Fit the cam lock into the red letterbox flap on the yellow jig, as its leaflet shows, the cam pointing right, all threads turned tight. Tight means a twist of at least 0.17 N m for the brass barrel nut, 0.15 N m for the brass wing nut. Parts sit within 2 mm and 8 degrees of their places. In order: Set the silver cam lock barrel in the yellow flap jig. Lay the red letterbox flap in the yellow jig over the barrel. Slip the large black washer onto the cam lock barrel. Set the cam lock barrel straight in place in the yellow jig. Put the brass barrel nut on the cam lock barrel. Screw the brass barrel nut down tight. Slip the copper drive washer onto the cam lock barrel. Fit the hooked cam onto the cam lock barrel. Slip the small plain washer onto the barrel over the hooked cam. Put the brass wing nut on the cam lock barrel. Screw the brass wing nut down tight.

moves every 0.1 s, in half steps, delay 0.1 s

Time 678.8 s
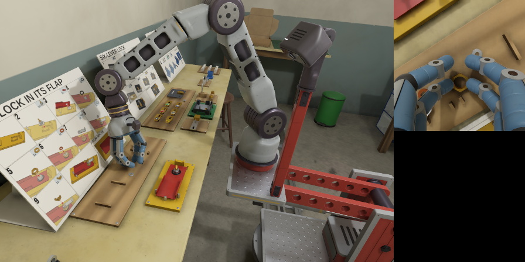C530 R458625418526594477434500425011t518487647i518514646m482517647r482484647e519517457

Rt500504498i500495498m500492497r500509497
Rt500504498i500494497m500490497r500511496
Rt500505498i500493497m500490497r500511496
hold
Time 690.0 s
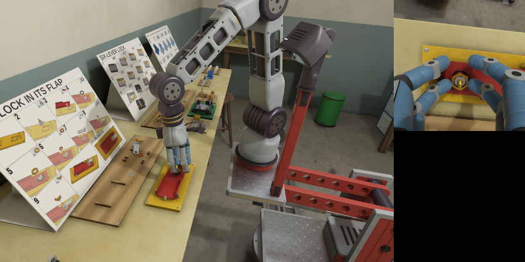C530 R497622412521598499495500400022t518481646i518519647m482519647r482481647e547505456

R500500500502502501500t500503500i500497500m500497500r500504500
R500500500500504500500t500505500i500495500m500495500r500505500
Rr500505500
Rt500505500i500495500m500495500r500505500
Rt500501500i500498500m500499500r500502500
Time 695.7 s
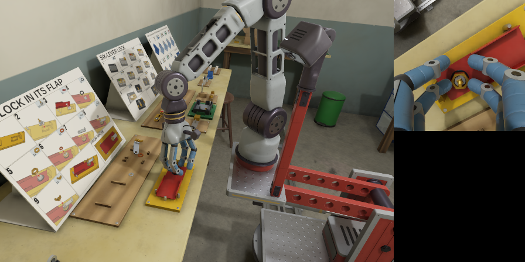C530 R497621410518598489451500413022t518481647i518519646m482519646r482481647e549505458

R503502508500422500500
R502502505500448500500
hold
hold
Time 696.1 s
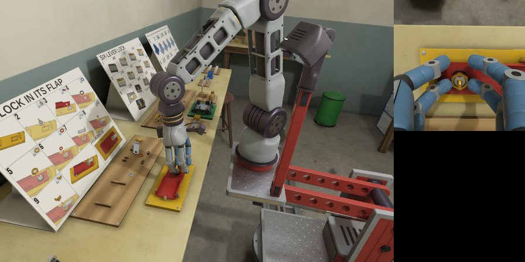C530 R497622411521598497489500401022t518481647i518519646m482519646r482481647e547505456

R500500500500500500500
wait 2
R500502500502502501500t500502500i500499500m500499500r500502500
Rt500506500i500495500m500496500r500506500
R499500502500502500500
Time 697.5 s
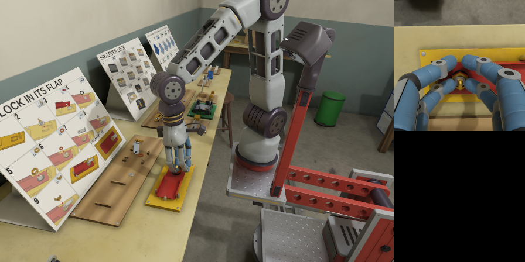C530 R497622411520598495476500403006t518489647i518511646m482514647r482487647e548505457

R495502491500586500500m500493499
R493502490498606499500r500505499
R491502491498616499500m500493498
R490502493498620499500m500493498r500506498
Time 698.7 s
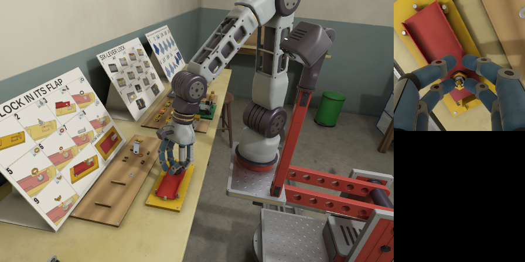C530 R490622409484598487439501579006t518489647i518511646m482513648r482486648e559502463

R494502508500594500500m500489495r500512495
R494502508500594500500
R497502507499588502500m500488495r500513495
R497502507499576502500r500513495
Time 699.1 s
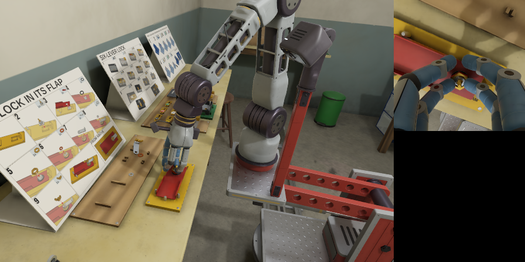C530 R489622411480598498490500600006t518489647i518511646m482514647r482486647e558502461

R498502505502554501500m500487495
R498502504500528500500m500486494r500514494
hold
Rm500485494r500515494
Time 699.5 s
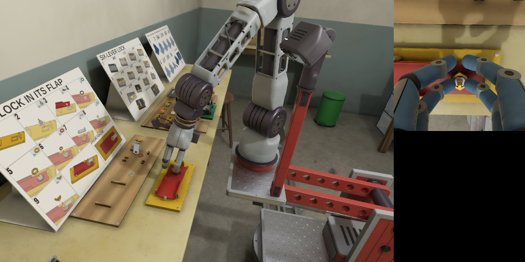C530 R489622412480598503515500599006t518489647i518511646m482514647r482486647e558503460

R498502499m500485494
Rt500498500i500501500m500486494r500514494
R498500499t500495500i500505500m500489494r500511494
Rt500492500i500508500m500493494r500507494
Rm500494494r500505494
Ri500504500m500495495
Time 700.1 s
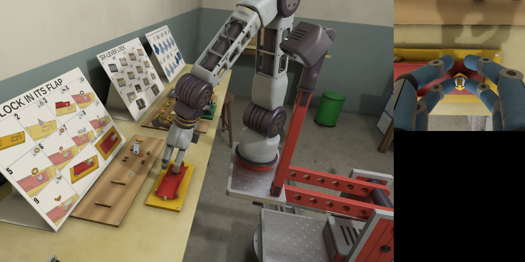C530 R489622412480598503515500599017t518483647i518516646m482514646r482486646e557503460

Rm500495497r500504496
R500498500500498500500m500496498r500504498
R499498497500478500500m500497499r500503499
R500496496500454500500r500502500
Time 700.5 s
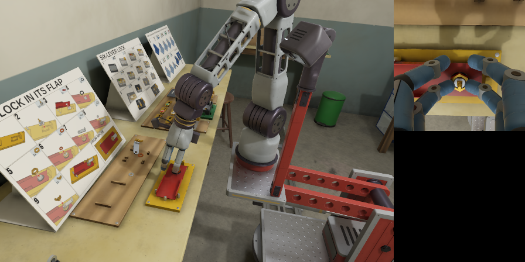C530 R489622412479598503513500599022t518481647i518519646m482515644r482485644e558503460

R501498494500430500500m500498500r500501500
R502498490500416500500m500501501r500496502
R502500490500408500500m500505503r500494503
R504500491499406502500m500506503
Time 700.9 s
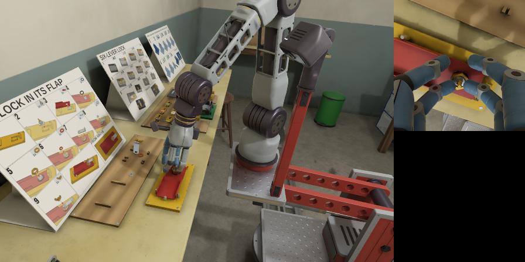C530 R490621410482598491456500590022t518481647i518519646m482514645r482484645e559502463

R506500492499404502500
R508500493500404500500
R510500493500404500500
R511502496500402500500
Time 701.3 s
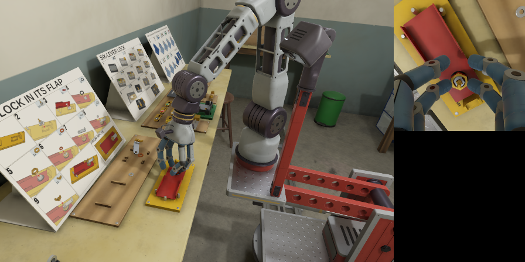C530 R491622408491598481410500544022t518481647i518519646m482519647r482481646e558502463

R512500497500396500500
R512500499500392500500
R513500501500388500500
R513500506500386500500
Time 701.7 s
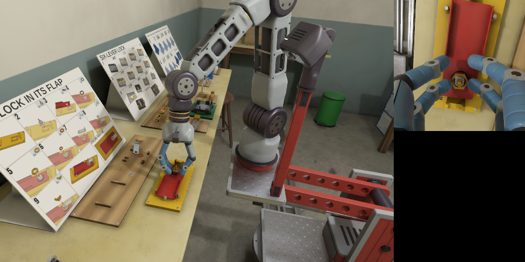C530 R494622408506598480404500472022t518481647i518519646m482519647r482481647e554503461

R512500508500386500500
R509502509500388500500
R507504510500390500500
R505502509500404500500
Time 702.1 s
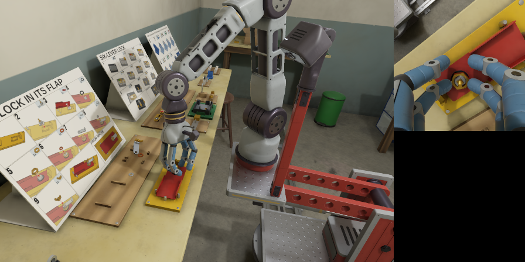C530 R497622410518598490452500412022t518481647i518519646m482519647r482481647e549505458

R503502508500424500500
R502502505500452500500
R501502503500478500500
hold
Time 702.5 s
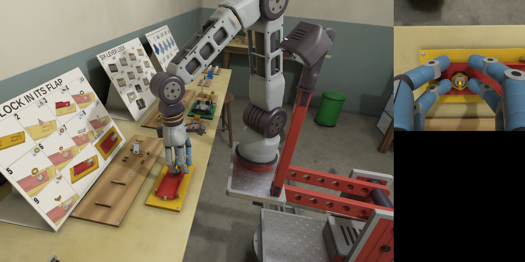C530 R497622411521598497488500401022t518481647i518519646m482519647r482481647e547505456

hold
R500500500500502500500t500503500i500498500m500497500r500502500
R500500500500504500500t500506500i500495500m500495500r500505500
Rm500494500
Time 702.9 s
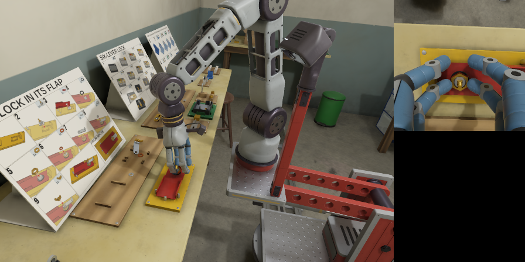C530 R497622411521598497487500401015t518485647i518516647m482516647r482484647e547505456

Rt500505500i500495500m500494500r500505500
Rt500501500i500499500m500498500r500501500
Rt500505498i500494498m500493497r500506498
Rt500507497i500490496m500488495r500511496
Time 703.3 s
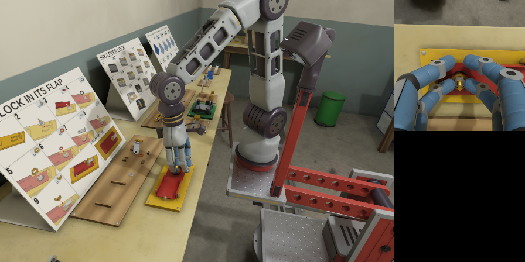C530 R497622411521598497487500401006t518490646i518511646m482514647r482486647e547505456

R500502500500502500500t500509496i500488495m500486494r500513494
R500502500500516500500r500514494
R499502497500536500500t500503499i500495498
R496502494500564500500t500497501i500503501m500494498r500505498
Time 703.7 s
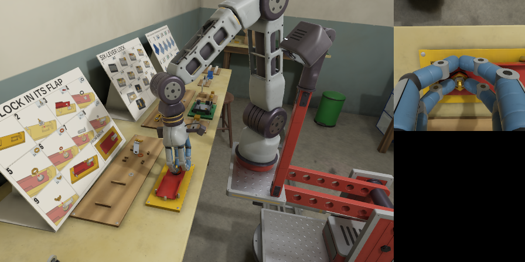C530 R497622411520598494471499404000t518493644i518506644m482514647r482486647e548505457

R495500491500588500500
R493500490500606500500i500503501
R491502491501614498500t500503499i500497499m500490496r500510496
R488502492501618498500t500506498i500493497m500486494r500513495
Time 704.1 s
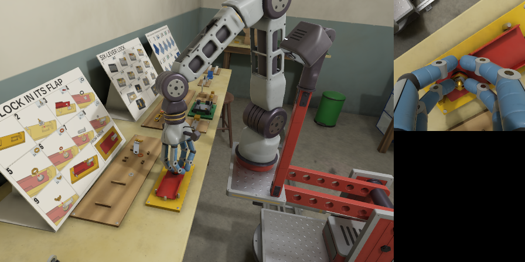C530 R496622409512598483420500440001t518491645i518508644m482514647r482486647e551504460

R487500494500618500500
R488500497499614502500m500486494
R487500500497610501500t500497501i500503501m500494498r500505498
R488500503498604499500
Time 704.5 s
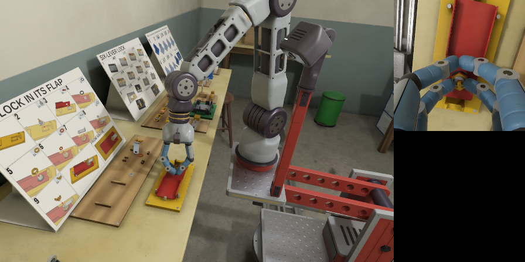C530 R492622408495598480403500524000t518493645i518507644m482513647r482485647e556503463

R489500504500600500500
R491500505500596500500t500502499i500498499m500491496r500509496
R491500505500594500500t500506497i500492497m500487494r500514494
R492500507500594500500m500486494
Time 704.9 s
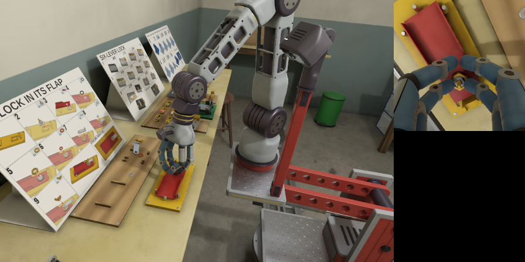C530 R490622409484598488439500579000t518494644i518506643m482513647r482485647e558502463

R494500508500594500500
R496500509500594500500t500498501i500502501m500493498r500507498
R498500508500588500500t500497501i500503501m500495498r500506498
R498502508500576500500t500498501i500503501
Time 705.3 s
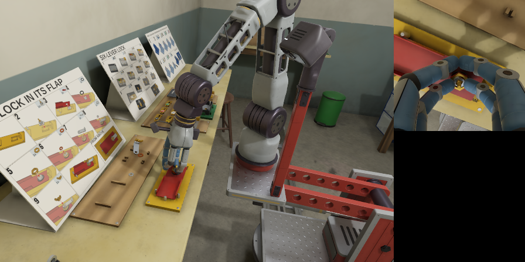C530 R489622411479598498490500599000t518492645i518507644m482513647r482486647e558502461

R499502506500556500500t500502499i500498499m500490496r500509496
R499500502500528500500t500506498i500493497m500486494r500514494
hold
hold
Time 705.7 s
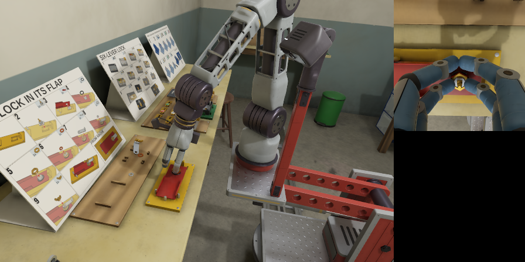C530 R489622412480598504515500599000t518494644i518506644m482514647r482486646e557503460

Rt500497501i500503501m500494498r500505498
hold
Rt500496502i500505502m500496499r500503499
Rt500493501i500507502m500501499r500499499
R500498500t500491501i500509502m500504500r500495500
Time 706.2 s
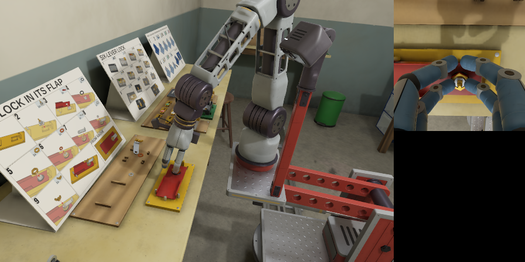C530 R489622412480598503515500599006t518489646i518511645m482514647r482486646e557503460

Rt500492500i500508501m500505499
Rm500504500
R500500500500498500500t500498500
R499500497500480500500
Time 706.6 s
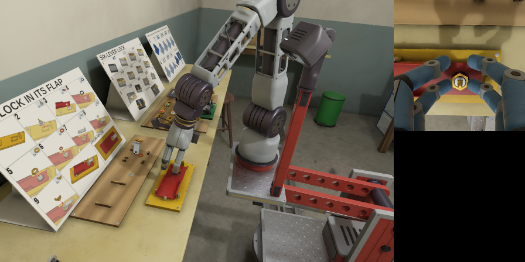C530 R489622412479598503513500599021t518481646i518519646m482519646r482482646e557503460

R500500496500454500500
R501498494500430500500
R502498492500416500500
R502498490499408502500
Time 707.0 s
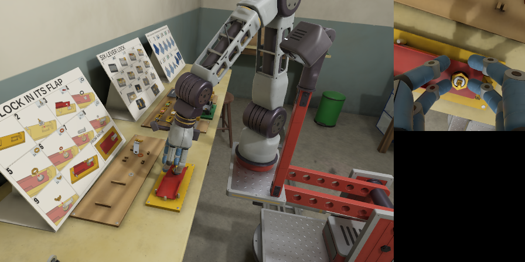C530 R489622410481598493464500593022t518481646i518519646m482519646r482481646e559502462

R504500491499406502500
R507500490500404500500
R508500493500404500500
R510500493500404500500
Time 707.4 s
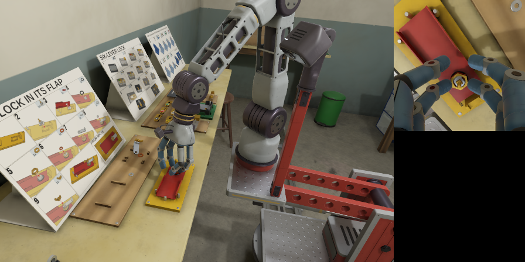C530 R491622408489598482414500551022t518481646i518519646m482519646r482481646e558502463

R511500496500402500500
R511502496500396500500
R512500499500392500500
R513500501500388500500
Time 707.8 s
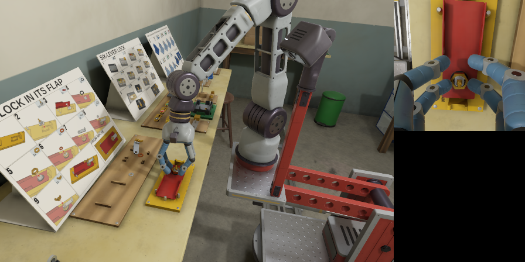C530 R494622408502598479400500491022t518481646i518519646m482519646r482481646e555503462

R513500506500386500500
R512500508500386500500
R509502509500388500500
R508504510500390500500
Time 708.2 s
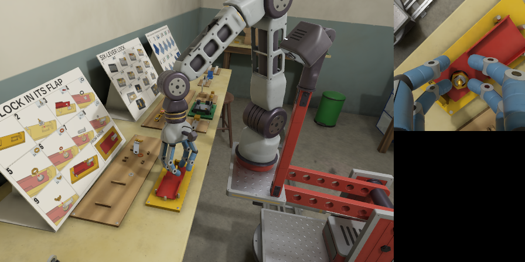C530 R497622409517598488444499417022t518481646i518519646m482519646r482481646e550504459

R504502511500404500500
R503502508500424500500
R500502504500452500500
R501502503502478501500
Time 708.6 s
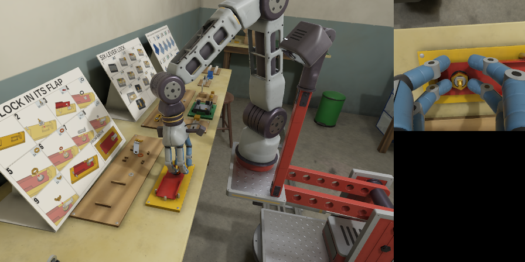C530 R497622411521598497488499401022t518481646i518519646m482519646r482481646e547505457

hold
hold
hold
Rt500503500i500497500m500497500r500503500
R500500500500502500500t500504500i500496500m500496500r500504500
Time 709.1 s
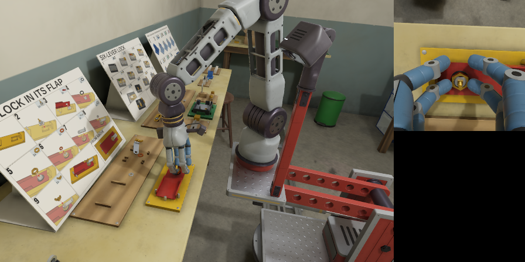C530 R497622411520598498488500401021t518482646i518519646m482518646r482482646e547505456

Ri500496500m500496500r500504500
Rt500504500i500496500m500496500r500505500
Rt500504500i500496500m500496500r500504500
Rt500499500i500499500m500499500r500501500
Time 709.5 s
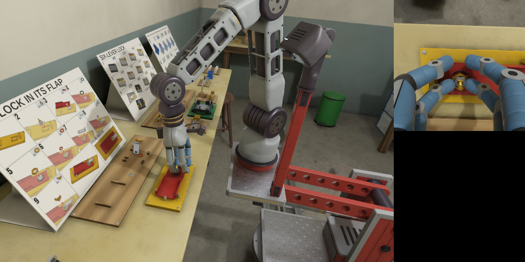C530 R497622411520598497487500401010t518488646i518513646m482514647r482487647e547505456

Rt500502499i500495498m500494498r500505498
R500502500500504500500t500505497i500491496m500489495r500510495
R499502497500518500500t500507497i500489495m500487494r500512494
R500500496500536500500
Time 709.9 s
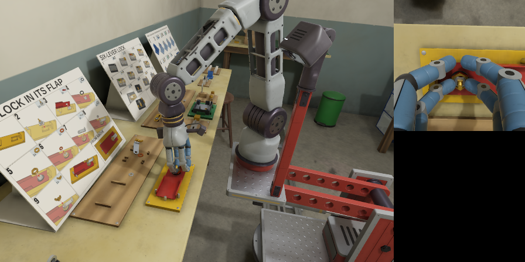C530 R497622411520598496483500401000t518491644i518506643m482514646r482486646e547505457

R497500492500564500500i500496499
R495500491498588499500t500499501i500501501m500491497r500509497
R493500490498604499500t500496502i500506503m500496499r500504499
R491500491500612500500i500505502
